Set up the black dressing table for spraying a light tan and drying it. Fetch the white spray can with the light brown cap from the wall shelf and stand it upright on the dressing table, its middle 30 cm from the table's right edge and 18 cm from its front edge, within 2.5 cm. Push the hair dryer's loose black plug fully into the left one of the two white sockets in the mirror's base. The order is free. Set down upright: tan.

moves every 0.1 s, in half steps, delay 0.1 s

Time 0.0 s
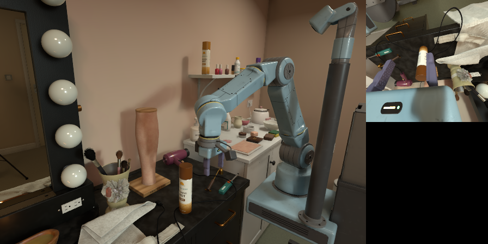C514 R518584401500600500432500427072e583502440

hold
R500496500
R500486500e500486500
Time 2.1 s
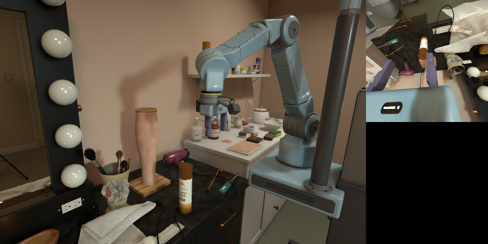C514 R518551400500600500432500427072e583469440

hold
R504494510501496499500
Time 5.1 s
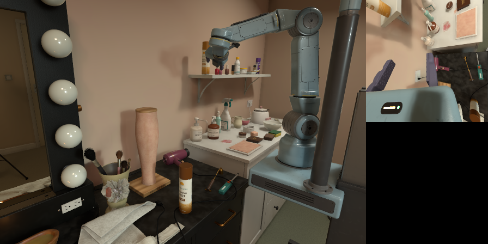C514 R547498514518553583577545454072e617457466

R511466583512472481500
R512466584513472482500
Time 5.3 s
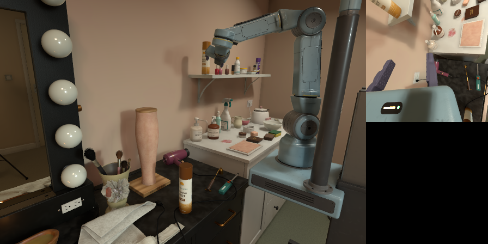C514 R548495523513548587585540465072e620456466

R512468581513470482500
R511468580513470482500
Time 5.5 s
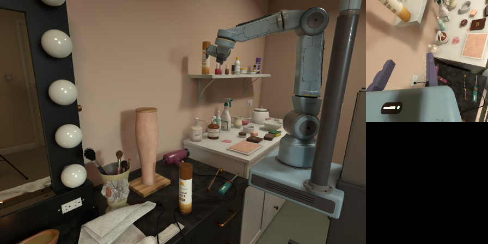C514 R549491532507543590590535476072e624456467

R511466583513470482500
R511468583513470482500
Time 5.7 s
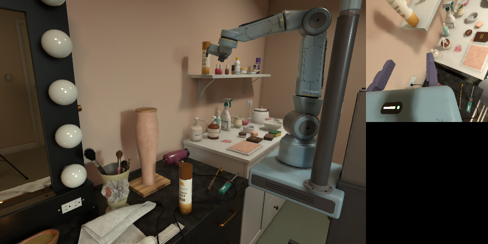C514 R551487541499539592595529488072e627456468

R511468583513470482500
R511468583512470481500
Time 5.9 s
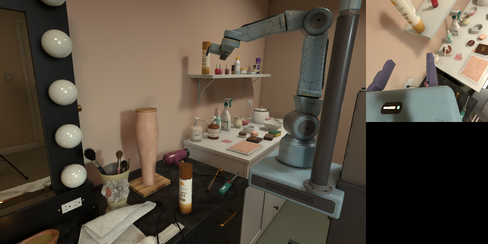C514 R552484550491534594597522501072e629456468

R510468578511472482500
R511468577512472483500
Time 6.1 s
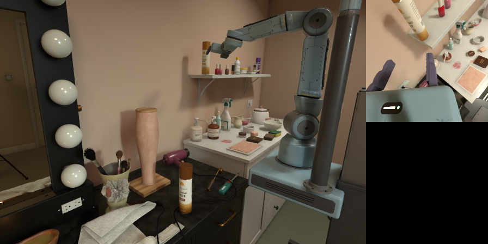C514 R553480559484531594598515512072e631456468

R510470575512472483500
R506476560510478488500
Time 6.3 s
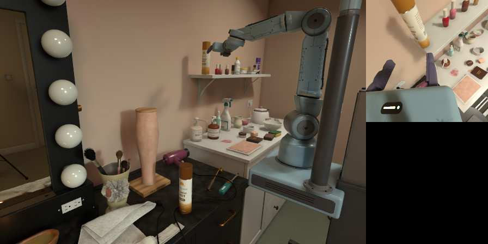C514 R555477567476529593597507523072e631456469

R504484543507484490500
R502490523504490496500
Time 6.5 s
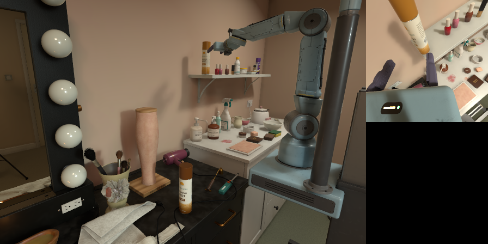C514 R555475573470527592595502530072e630456470

R502494511501496499500
R501498504
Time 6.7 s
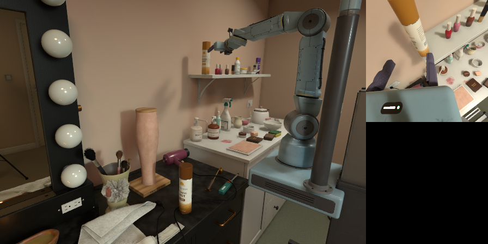C514 R555474575468526591594500533072e629456470

hold
R500500500500500500500
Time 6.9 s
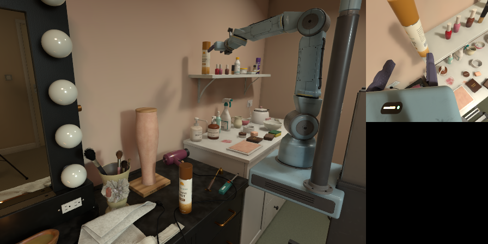C514 R556474576468526591594500533072e629456470

hold
R498500504
R494502517
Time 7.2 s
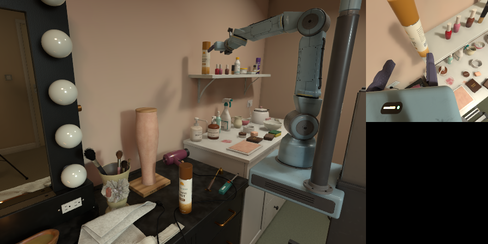C514 R555474576468526591594500533072e629456470

R487506531
R478510550
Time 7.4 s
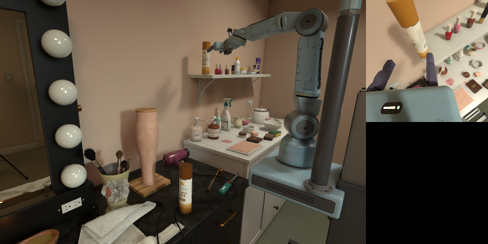C514 R555474578468526591594500533072e627456471

R472510564
R472512567
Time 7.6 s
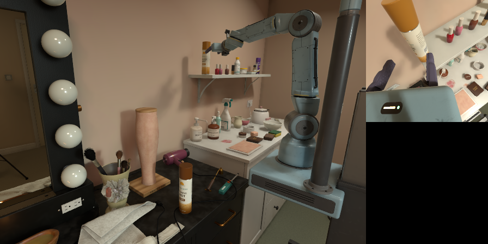C514 R552475584468526591594500533072e621456473

R475512561
R480510552e444512528
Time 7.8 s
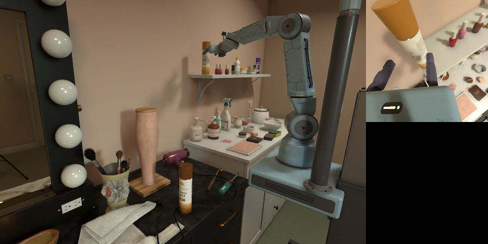C514 R549477591468526591594500533072e613458476

R483510546
R481510539
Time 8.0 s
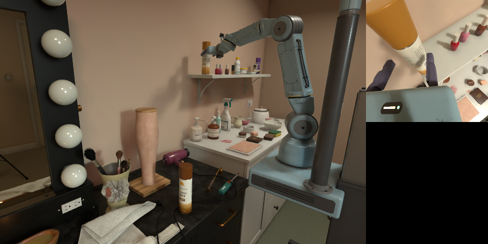C514 R547478597468526591594500533072e607459479

R483510535
R484508523
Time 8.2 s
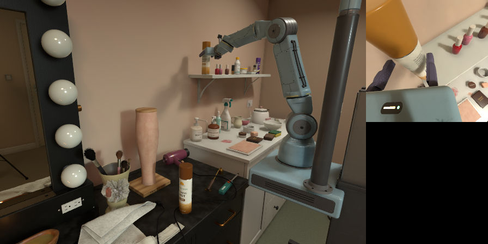C514 R545479601468526591594500533072e603460482

R485504516
R491502508
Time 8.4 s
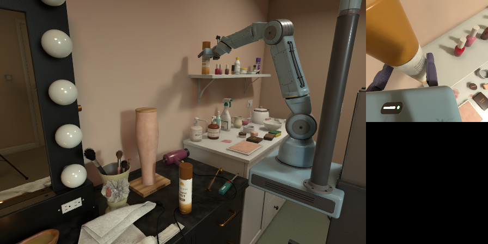C514 R543480603468526591594500533072e600461485

hold
hold
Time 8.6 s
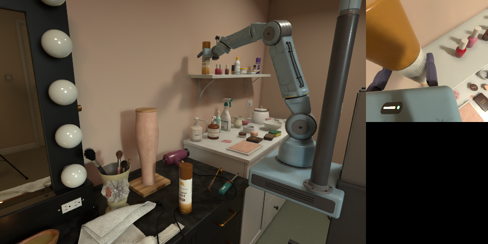C514 R543480604468526591594500533072e599462486

R499500499500500500460
R500500500500500500460
R500500500500500500460
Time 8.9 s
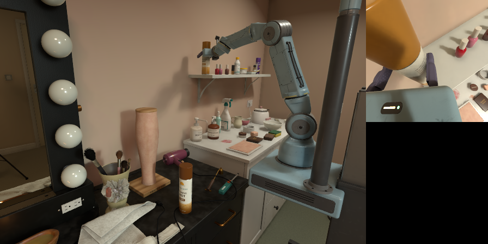C514 R543480604468526591594500533072e599462486

R500500500500500500460
R500500500500500500460
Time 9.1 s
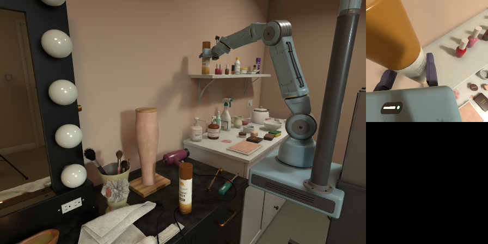C514 R543480604468526591594500533052e599462486

R500500500500500500490
R500500500500500500490
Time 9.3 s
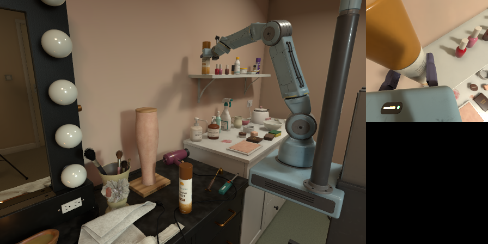C514 R543480604468526591594500533050e599462486

R500500500500500500490
R500498500
R500492500
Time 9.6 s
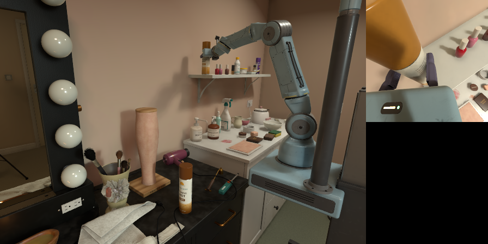C514 R543480604468526591594500533050e599462486

R501484499
R502478496
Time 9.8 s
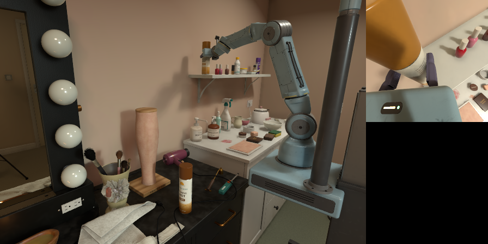C514 R542479604468526591594500533050e600462486

R502476493
R503484494
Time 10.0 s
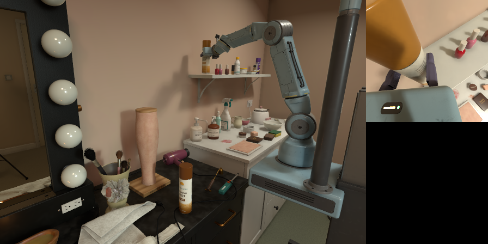C514 R543477604468526591594500533050e601462487

R503492497
hold
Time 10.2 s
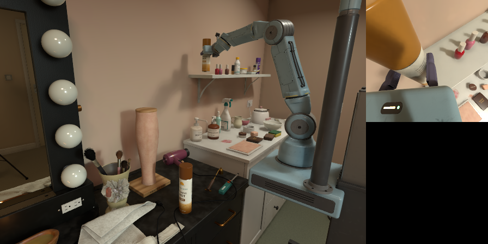C514 R543475603468526591594500533050e602461486

hold
R506498480
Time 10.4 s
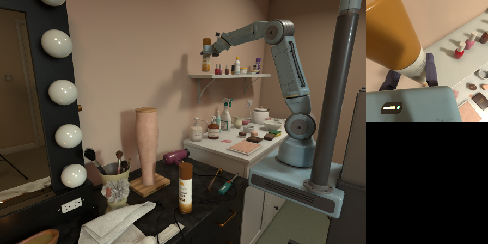C514 R543475603468526591594500533050e602461486

R514498460
R524494432
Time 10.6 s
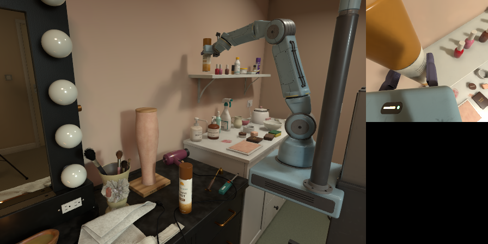C514 R544475601468526591594500533050e603461485

R530494418
R532500408500498500500
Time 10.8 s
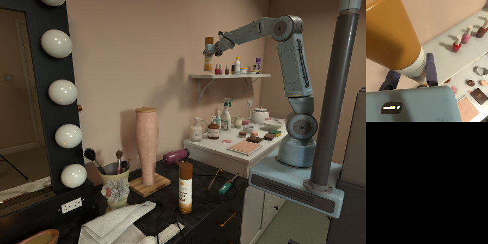C514 R546475592468526591594500533050e607459480

R528508403
R514526403501496501500
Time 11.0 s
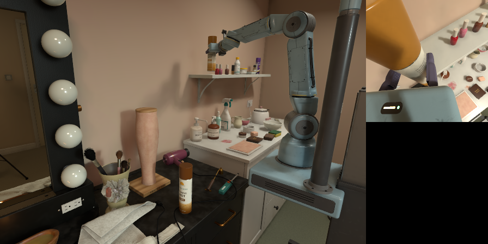C514 R550475582467526591594500534050e616457474

R497548408501492501500
R478566417500490500500
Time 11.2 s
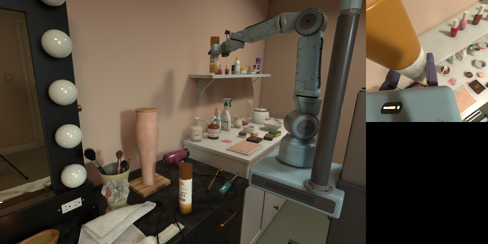C514 R551478572465525590593500536050e626456471

R469576425497490500500
R465582429497490500500
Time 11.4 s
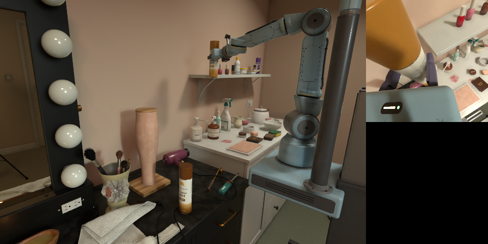C514 R548486563461525589592500540050e631456469

R466580431500488500500
R466580431500488500500
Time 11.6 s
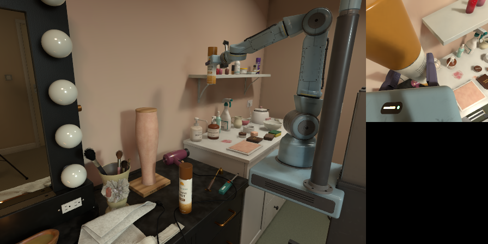C514 R544495555458526587590500543050e631456469

R466582431500488500500
R466580434500490500500
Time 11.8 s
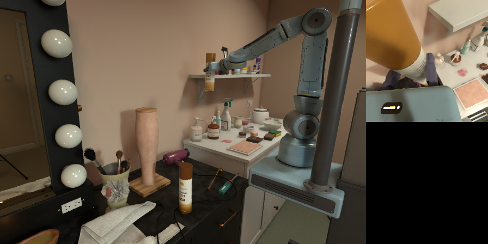C514 R540504548454525585588500548050e630456469

R467580432500490500500
R465582429500488500500
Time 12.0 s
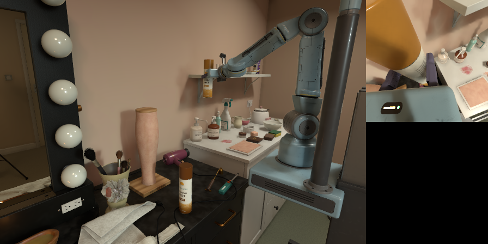C514 R537513540451525583586500551050e626456469

R466580431500488500500
R467580432500488500500
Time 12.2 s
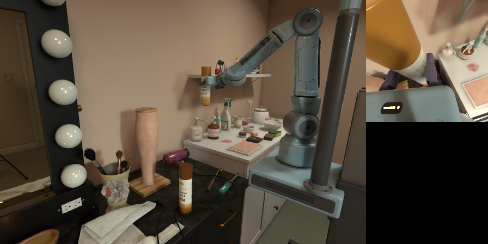C514 R533522533447525581584500555050e620456469

R467578432500488500500
R467580432500490500500
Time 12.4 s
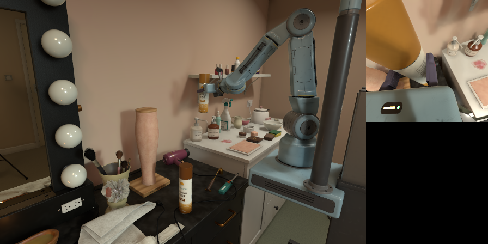C514 R529530525443525578581500559050e613457468

R466580431500490500500e409522475
R466580431499488499500e406528469
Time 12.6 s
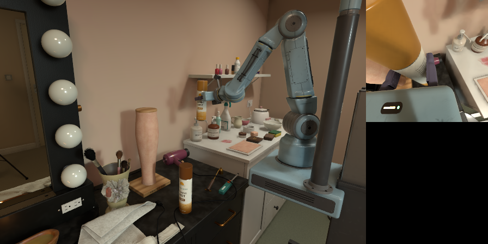C514 R526539518440525576579500562050e604459467

R467580429499488499500e408534468
R467582432499490501500
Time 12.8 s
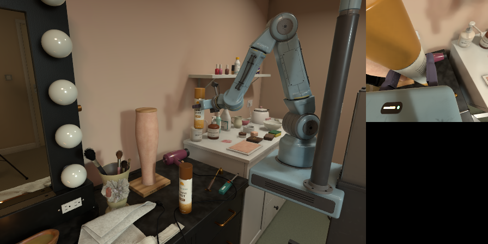C514 R522548510437526573576500565050e593462463

R467580435500490500500
R470584435500490500500
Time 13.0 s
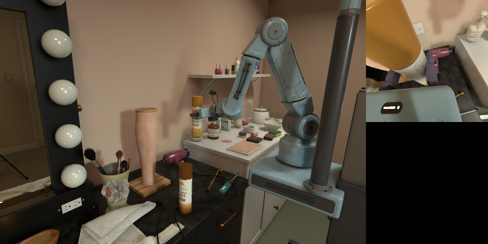C514 R518557503434526571573500568050e583466460

R471586439500490500500
R472590444500492500500
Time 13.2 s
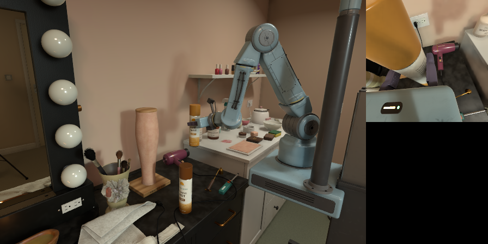C514 R515566496432526568571500571050e572472455

R472594447500494500500
R479596457500496500500
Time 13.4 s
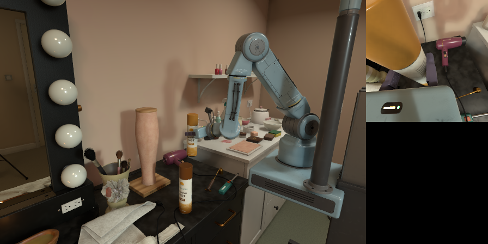C514 R512577490430525566569500573050e562481450

R482600462
R484596471
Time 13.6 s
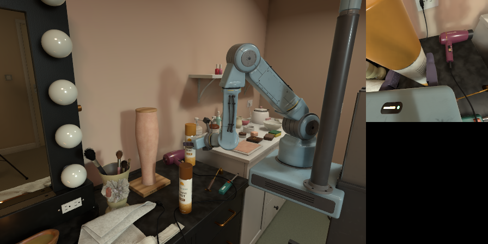C514 R510588485429525565568500574050e553490445

R487590474
R492578483
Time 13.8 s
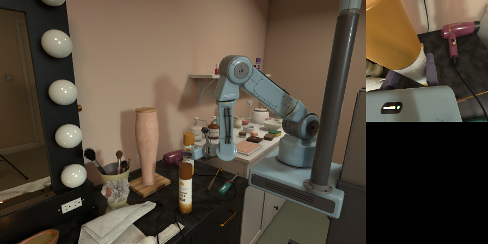C514 R508598482429525566568500574050e546501441

R496562490
R497546497
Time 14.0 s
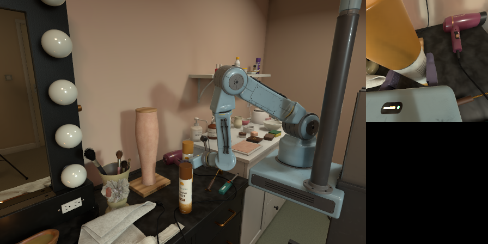C514 R507606480429525566568499574050e541510438

R499538499
R500524500
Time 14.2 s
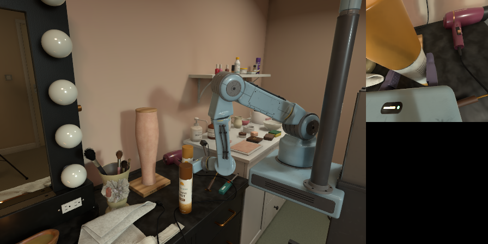C514 R507611480429525565568500574050e539516437

R500508500
hold
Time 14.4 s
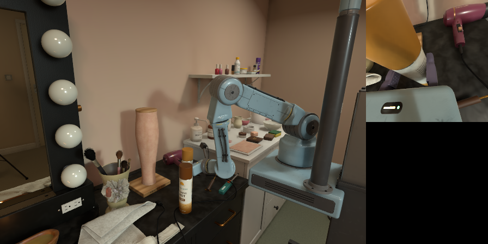C514 R507613480429525565568500574050e538519437

hold
R500500500
R500504500
R500510500
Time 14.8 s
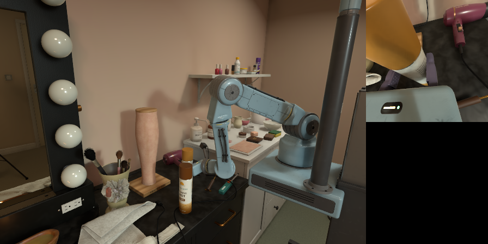C514 R507613480429526565568500574050e537519437

R500512500
R501510499
